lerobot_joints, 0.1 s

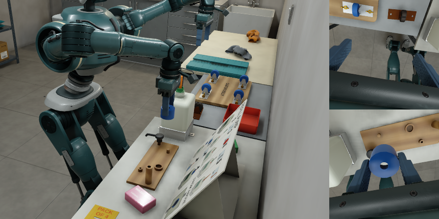R joints 117 38 -116 102 -72 78 -128, 459 -171 203, 1 0 -100, 9 -100 0, 48. L joints 124 60 -99 101 -69 106 -137, 418 307 332, 0 0 -100, 0 -100 0, 110. Torso joints 383. Base. Camera 811 -1091 707, -33 83 -46, 91 40 7
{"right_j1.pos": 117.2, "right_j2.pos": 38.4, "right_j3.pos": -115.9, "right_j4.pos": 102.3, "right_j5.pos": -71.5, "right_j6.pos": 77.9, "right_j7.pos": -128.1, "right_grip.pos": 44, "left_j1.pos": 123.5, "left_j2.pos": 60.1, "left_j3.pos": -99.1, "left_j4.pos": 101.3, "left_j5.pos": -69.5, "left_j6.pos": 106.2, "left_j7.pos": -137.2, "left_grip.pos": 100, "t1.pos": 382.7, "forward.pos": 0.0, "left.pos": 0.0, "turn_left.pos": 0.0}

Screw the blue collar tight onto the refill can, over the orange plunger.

{"right_j1.pos": 120.1, "right_j2.pos": 34.0, "right_j3.pos": -111.6, "right_j4.pos": 99.7, "right_j5.pos": -66.8, "right_j6.pos": 82.4, "right_j7.pos": -125.8, "right_grip.pos": 39, "left_j1.pos": 123.5, "left_j2.pos": 60.1, "left_j3.pos": -99.1, "left_j4.pos": 101.3, "left_j5.pos": -69.5, "left_j6.pos": 106.2, "left_j7.pos": -137.2, "left_grip.pos": 100, "t1.pos": 382.7, "forward.pos": 0.0, "left.pos": 0.0, "turn_left.pos": 0.0}
